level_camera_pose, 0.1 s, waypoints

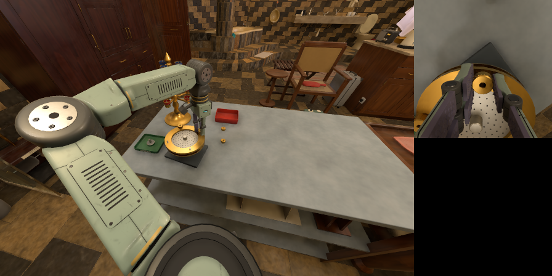R -28 404 474, 0 100 0, 50 0 -86, 23. Base. Head -3 44. Camera 525, 0 69 72, 100 0 0
R493601368500600500550500414023 B500500500 E500500

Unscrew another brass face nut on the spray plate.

R493601369500600500550500413033
